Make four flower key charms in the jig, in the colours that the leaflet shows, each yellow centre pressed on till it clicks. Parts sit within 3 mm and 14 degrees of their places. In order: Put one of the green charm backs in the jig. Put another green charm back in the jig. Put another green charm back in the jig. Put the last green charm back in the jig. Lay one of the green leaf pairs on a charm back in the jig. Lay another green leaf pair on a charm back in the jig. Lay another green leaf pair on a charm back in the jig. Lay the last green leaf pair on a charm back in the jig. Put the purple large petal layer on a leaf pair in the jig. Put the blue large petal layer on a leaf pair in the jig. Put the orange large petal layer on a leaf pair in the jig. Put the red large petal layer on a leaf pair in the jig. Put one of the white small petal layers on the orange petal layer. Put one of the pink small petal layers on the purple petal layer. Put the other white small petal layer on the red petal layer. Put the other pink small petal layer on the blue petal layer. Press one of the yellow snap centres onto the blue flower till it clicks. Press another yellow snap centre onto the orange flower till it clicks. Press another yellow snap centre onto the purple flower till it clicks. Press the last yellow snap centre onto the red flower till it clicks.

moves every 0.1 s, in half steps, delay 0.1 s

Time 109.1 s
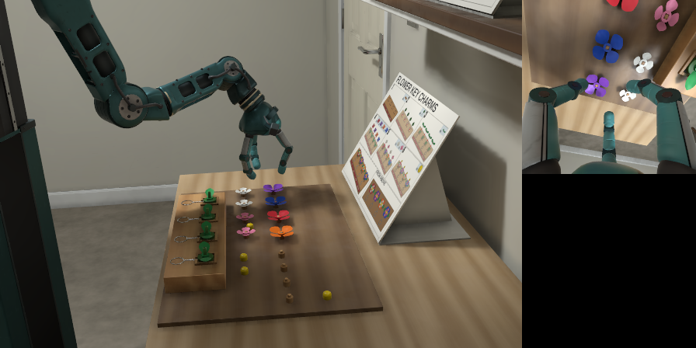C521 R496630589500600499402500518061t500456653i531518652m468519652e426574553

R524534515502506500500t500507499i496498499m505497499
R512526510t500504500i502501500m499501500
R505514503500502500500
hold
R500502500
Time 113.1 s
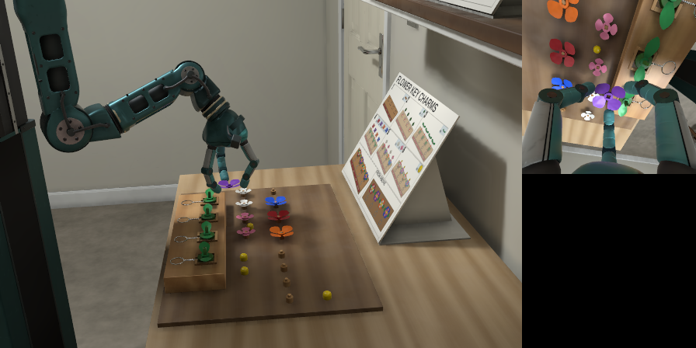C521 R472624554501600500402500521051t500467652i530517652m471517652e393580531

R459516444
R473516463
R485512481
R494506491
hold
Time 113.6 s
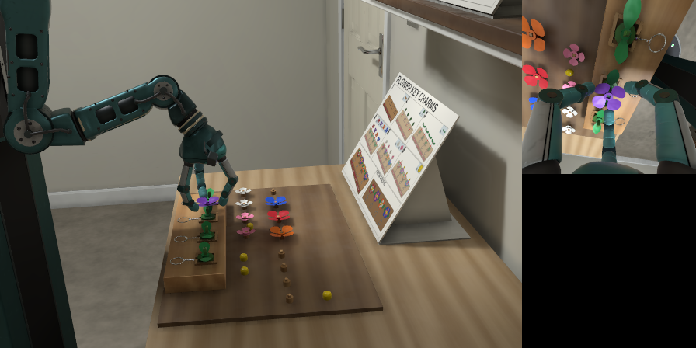C521 R464627543500600500402500521051t500467652i530517652m471517652e383578529

hold
hold
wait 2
R500502502500496502500
R502502502501494504500
R502504502
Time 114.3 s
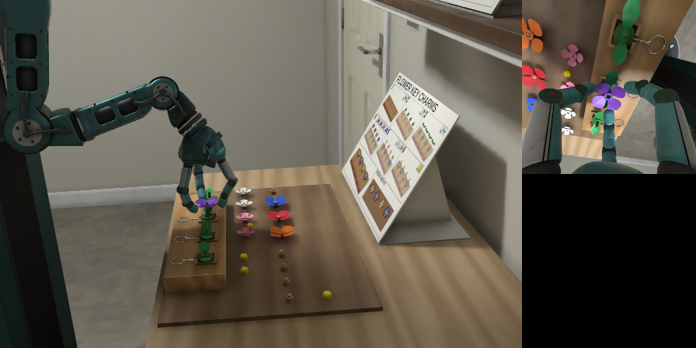C521 R463627543499600500402499519051t500467652i530517652m471517652e383578530

R500506500500498502500
R500508500
R500508500
R500508500
R500508500
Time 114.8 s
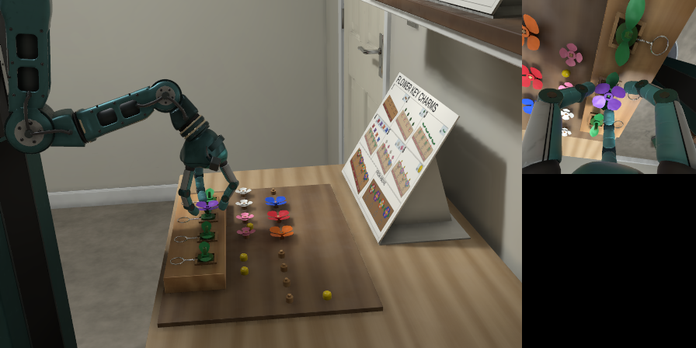C521 R464629543498600500402498518051t500467652i530517652m471517652e384578530

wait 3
Rt500501500m501500500
Rt500499500i499500500
Ri501501500m499501500
Rt500498500i502501500m498501500
Rt500498500i503502500m497501500
Rt500496500m497502500
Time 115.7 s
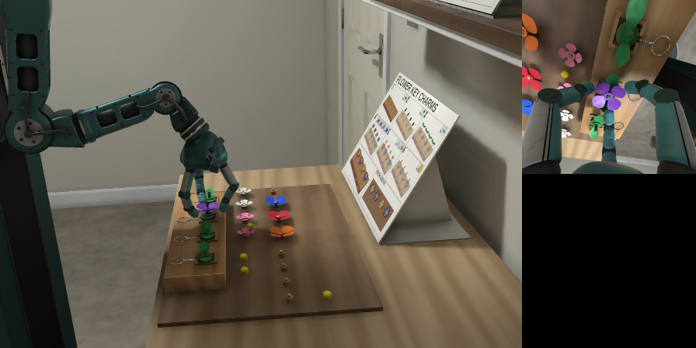C521 R464630543498600500402498518054t500465652i531518652m469518653e384578530

hold
hold
R500498500
R500496500
R505490503500502500500
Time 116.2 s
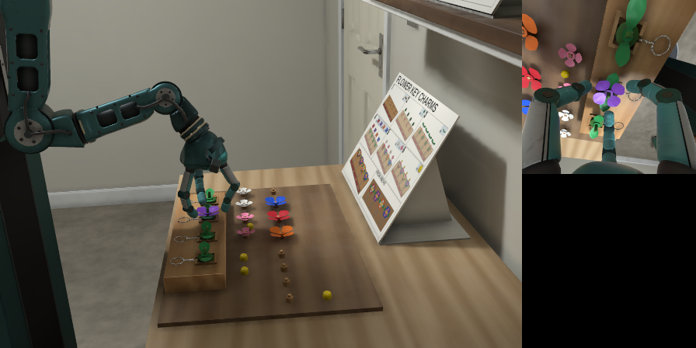C521 R464629543498600500402498518060t500462652i533519652m467519653e384578530

R512482510500504500500
R527476521500512500500
R547476537500520500500
R567480553500528498500
R580490562498534498500
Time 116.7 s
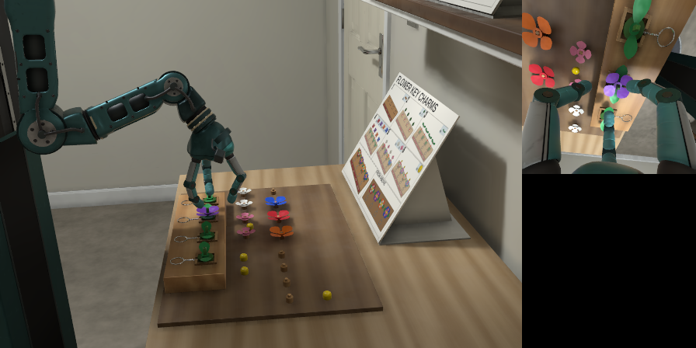C521 R471625548499600501404498529060t500462652i533519652m467519653e396580533

R587502567498536500500
R587514567500536500500
R582526564500534498500
R572534558500532498500
R560538548502526498500
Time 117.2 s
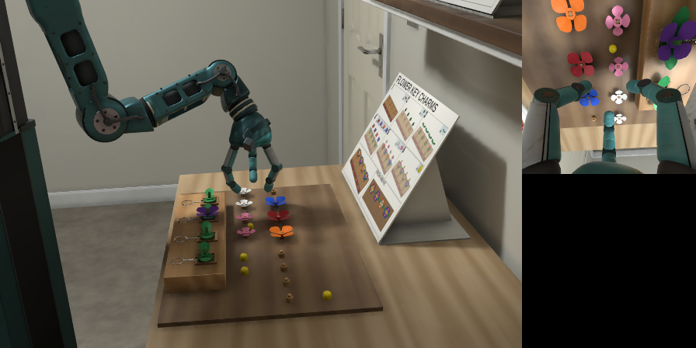C521 R492628565499600500418500557060t500462652i533519652m467519653e422576546

R545536535502520498500
R530528524500512498500
R517516513500506498500
R507508505
R502504500502502500500
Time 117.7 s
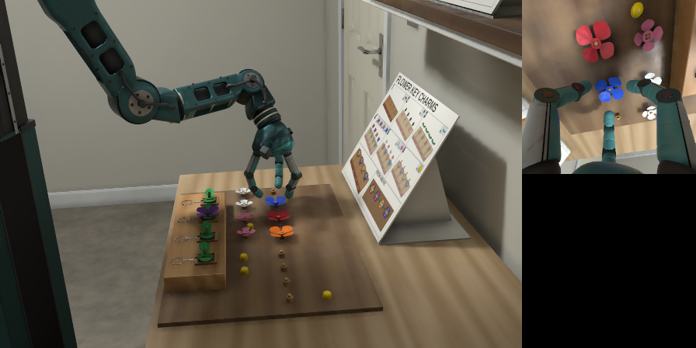C521 R501635572500600500426500567060t500462652i533519652m467519653e431572551

hold
R500500500500500500500
hold
hold
R498506500
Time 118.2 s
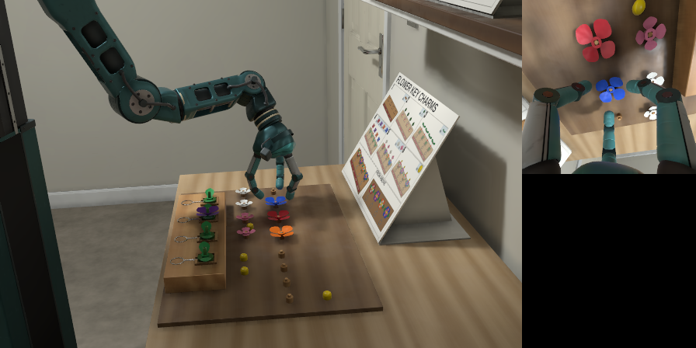C521 R501635572500600500426500567060t500462652i533519652m467519653e431572551

R498512498
R498520498
R500524498
R500520500
R500514500
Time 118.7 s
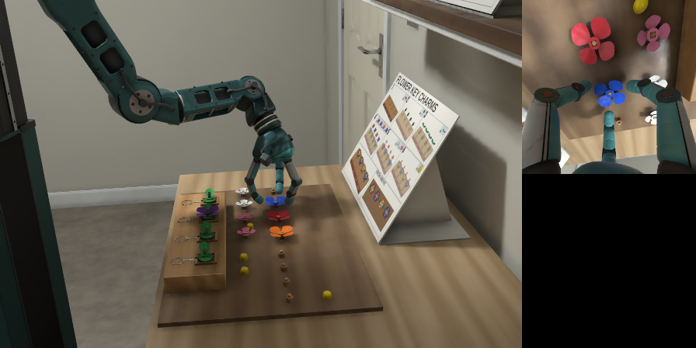C521 R501639572500600500426500567060t500462652i533519652m467519653e431572551

hold
hold
hold
Rt500505500i496498500m505497500
hold
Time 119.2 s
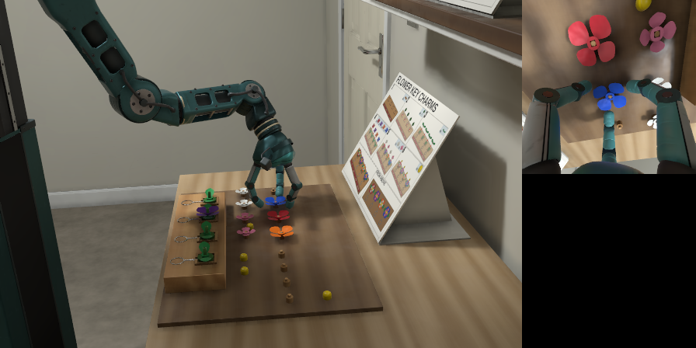C521 R501641572500600500426500567059t500462652i533519652m467519653e431572552

Ri496498500
Rt500501500i499499500
Ri498499499m502499499
Rt500501499
Rt500502499m503498499
hold
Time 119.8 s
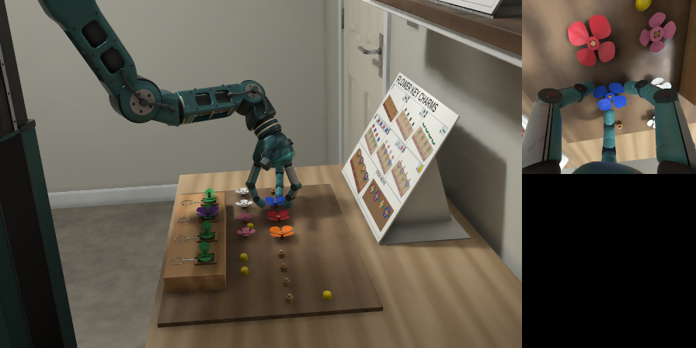C521 R501641572500600500426500567052t500466652i530517652m471517652e431572552

R500498500t500502500m502499500
R500496500i498499500
R500488498
R499476496
R492464483
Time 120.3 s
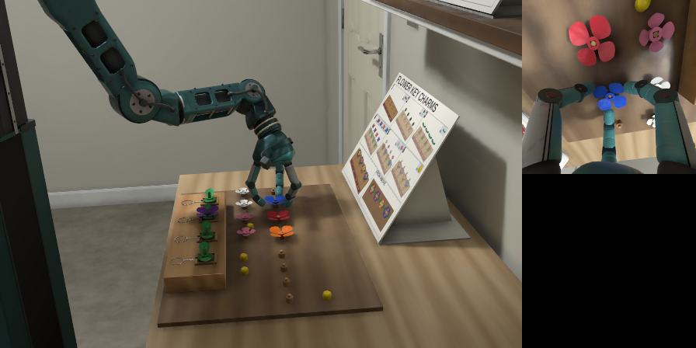C521 R501640572500600500426500567052t500466652i530517652m471517653e431572551

R481456461
R469452435
R460454415
R453462402
R450474396
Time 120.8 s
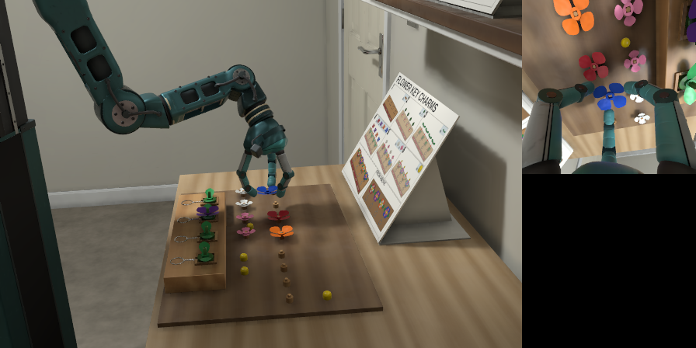C521 R495629560501600500426500567051t500466652i530517652m471517653e422576544

R452486394
R452494396
R452500398
R450502396
R452500396
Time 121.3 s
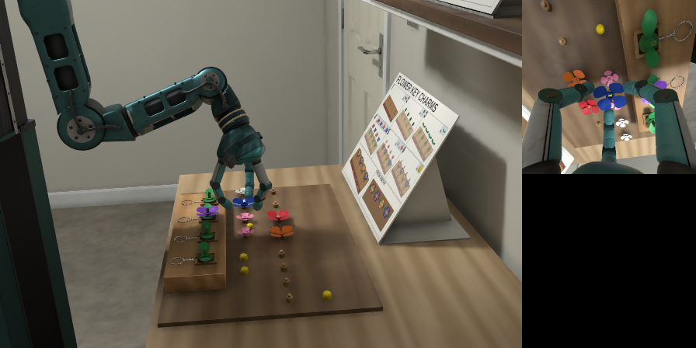C521 R483625533500600501426500567051t500466652i530517652m471517653e406580535

R452500396
R453502402
R457504407
R464506420
R472508439
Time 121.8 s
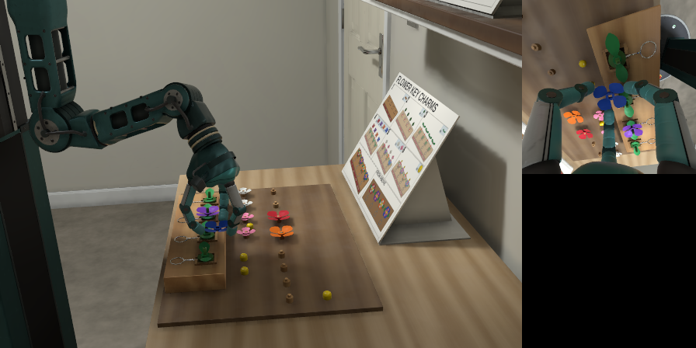C521 R470625505500600501426500567051t500466652i530517652m471517653e395580536

R481508459
R489506478
R496504493
R500502498
hold
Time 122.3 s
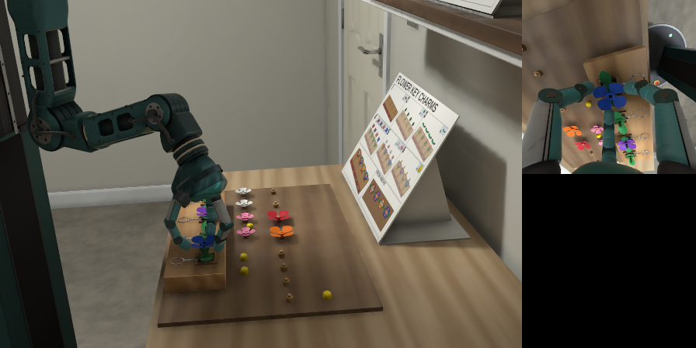C521 R466627498500600501426500567051t500466652i530517652m471517653e394580536

hold
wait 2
R500500500500496500500
R498502500500492500500
R498504500
R500506502i499499500m502498499
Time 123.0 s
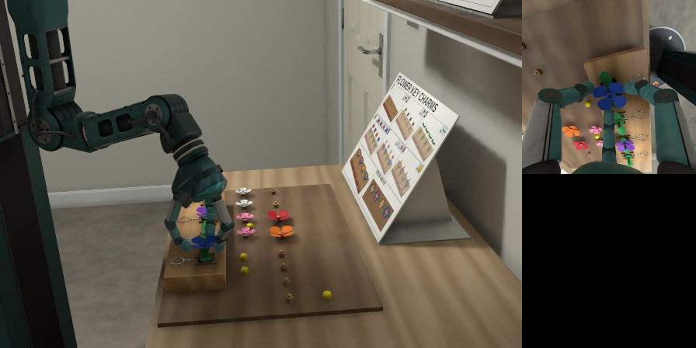C521 R466627497500600500424500565051t500466652i530517652m471517653e394580537

R500508500
R500508500
R500508500
R500508500
hold
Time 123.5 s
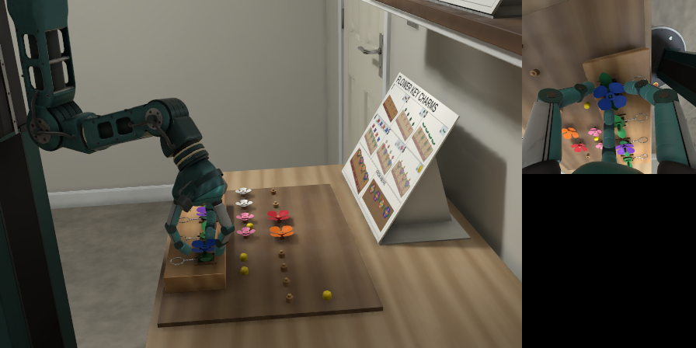C521 R466629498500600500424500565051t500466652i530517653m471517652e393580537

hold
hold
R500500500500498500500t500501500i499499500m501499500
Rt500501500i500500501m501500500
Rt500499500i501501500m499501500
Rt500498500i502501500m498501500
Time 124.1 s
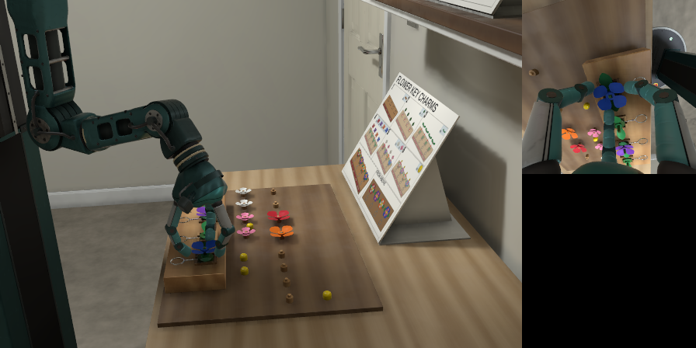C521 R466630498500600500423500564052t500466652i531518653m471517653e393580537

Rt500497500i502501499m498501500
Rt500497500i503502500m497502500
Ri502501500
Rt500498500
R500498500
R500496500
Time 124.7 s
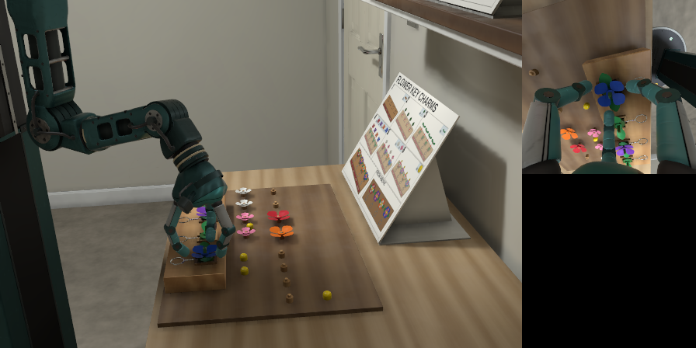C521 R466630498500600500423500564060t500462652i533519653m467519653e393580537

R505490505
R513482511
R528476526500502500500
R549478544
R567484561500502500500
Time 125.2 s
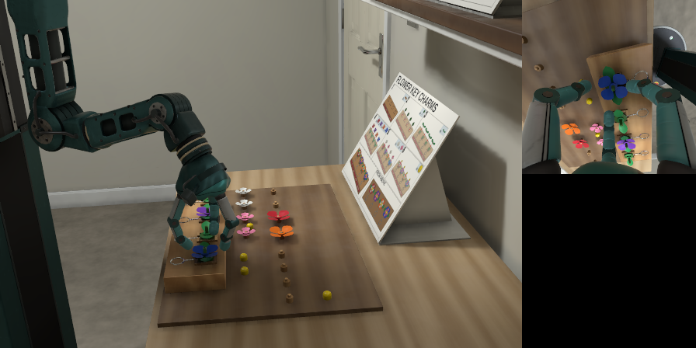C521 R470626501500600500424500565060t500461652i533519653m467519653e397580535

R577492571500502500500
R581502576
R581512576500504500500
R578522573
R573532568502502500500
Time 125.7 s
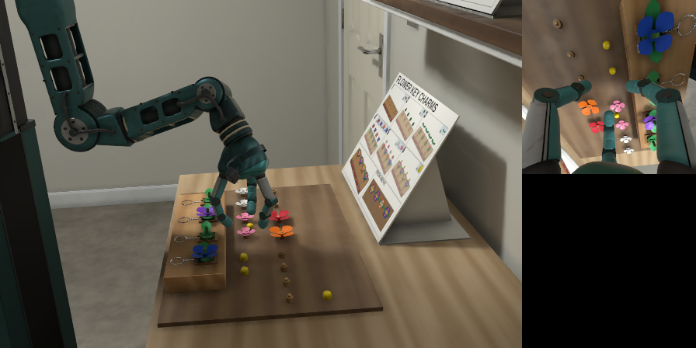C521 R488625518500600499425500566060t500461652i533519653m467519653e410579533

R562538556
R547538545502502500500
R529528528
R516518515
R505508505500500498500
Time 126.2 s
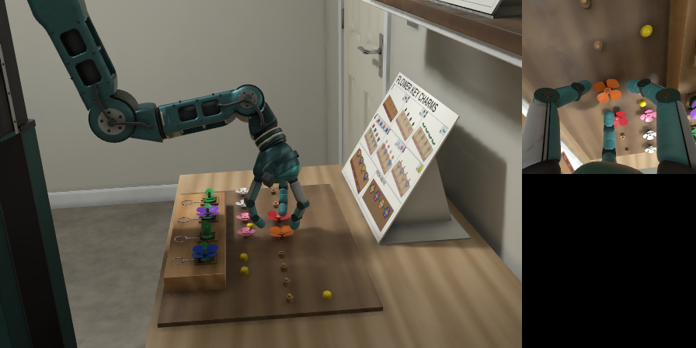C521 R502634531500600500426500567060t500461652i533519653m467519653e424576536

hold
R500500500
hold
hold
hold
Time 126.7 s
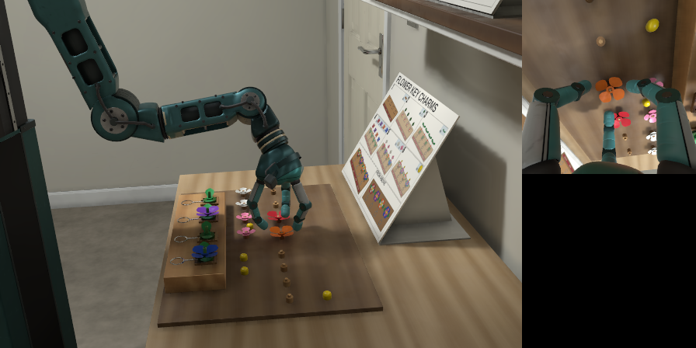C521 R503635532500600500426500567060t500461652i533519653m467519653e424576537

R500508500
R500514500
R500520500
R500522500
R500520500
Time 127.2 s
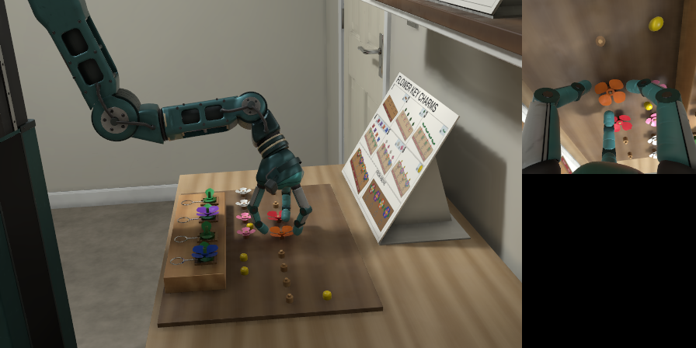C521 R503639532500600500426500567060t500461652i533519653m467519653e424576537

R500514500
hold
R500502500
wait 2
Rt500505500i495497500m505497500
hold
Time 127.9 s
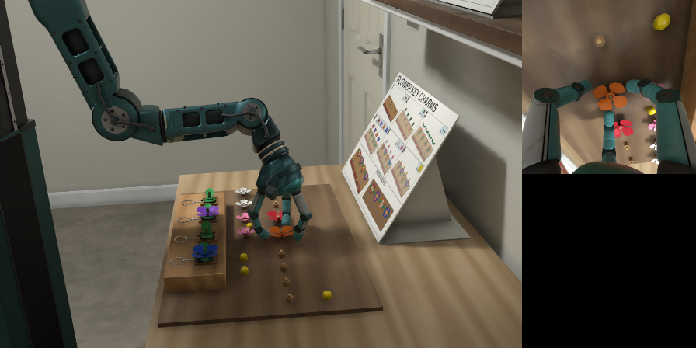C521 R503641532500600500426500567059t500462652i533519653m467519653e425576537

Rt500505500
Ri497499499m502499499
Rm502499499
hold
hold
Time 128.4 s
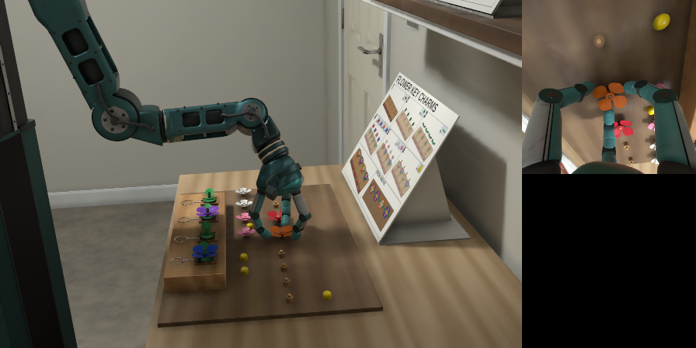C521 R503641532500600500426500567052t500466653i530517652m471517652e425576537

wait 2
R500496500
R500488500
R498478498t500501499
R487468495
R469460491
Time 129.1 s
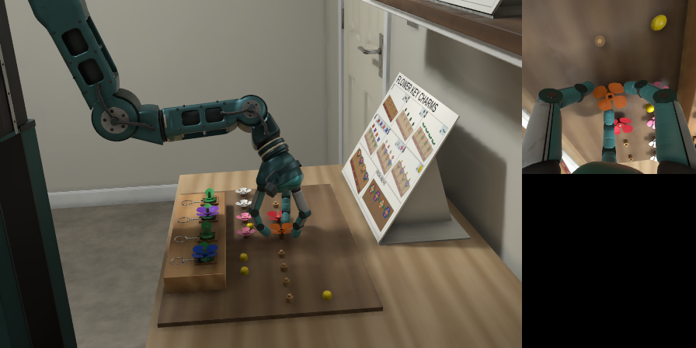C521 R503638532500600500426500567052t500466653i529517652m471517652e424576537

R447452485
R425450478
R409456471
R403466469
R403480469
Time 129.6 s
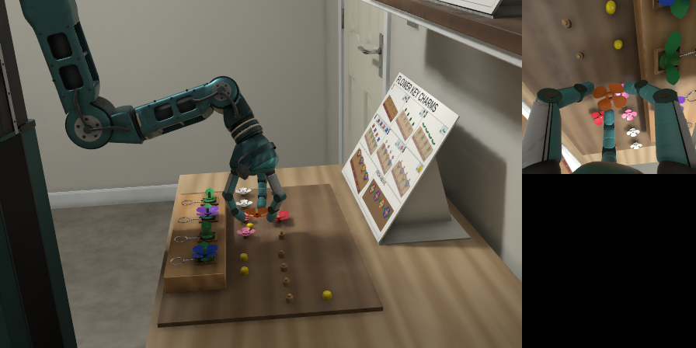C521 R486626526501600500426501567052t500466652i529517652m471517652e405580534

R412494473
R427506477m501499500
R447514483m501499500
R467514489m501499500
R482510494i499499500
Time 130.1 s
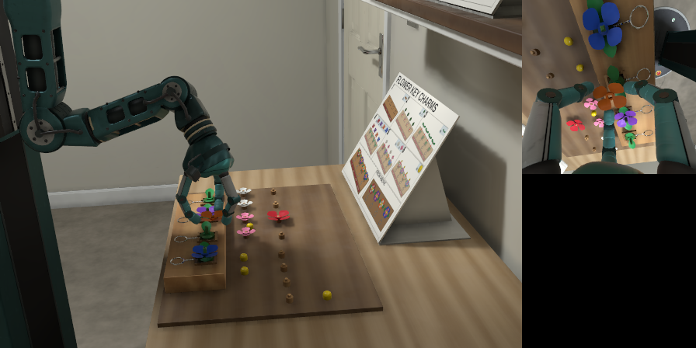C521 R468626521501600500426500567052t500466652i529517652m471517652e389579534

R493506497
hold
hold
hold
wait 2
R500500502500496500500
